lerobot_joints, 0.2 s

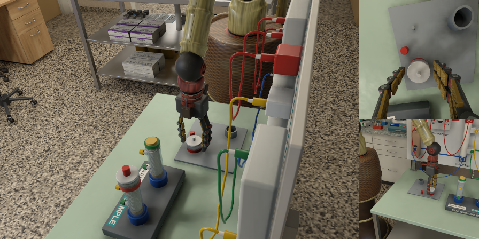R joints 38 29 33 84 0 33 2, 502 -366 42, 0 -1 -100, 64 77 0, 71. Torso joints 280. Base. Camera 1240 -523 734, -77 12 -62, 21 97 -8
{"j1.pos": 37.8, "j2.pos": 29.1, "j3.pos": 33.5, "j4.pos": 83.7, "j5.pos": -0.3, "j6.pos": 33.1, "j7.pos": 2.4, "grip.pos": 54, "t1.pos": 280.5, "forward.pos": 0.0, "left.pos": 0.0, "turn_left.pos": 0.0}

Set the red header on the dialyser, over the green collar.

{"j1.pos": 37.9, "j2.pos": 28.9, "j3.pos": 33.6, "j4.pos": 83.9, "j5.pos": 0.1, "j6.pos": 32.6, "j7.pos": 1.9, "grip.pos": 36, "t1.pos": 280.5, "forward.pos": 0.0, "left.pos": 0.0, "turn_left.pos": 0.0}
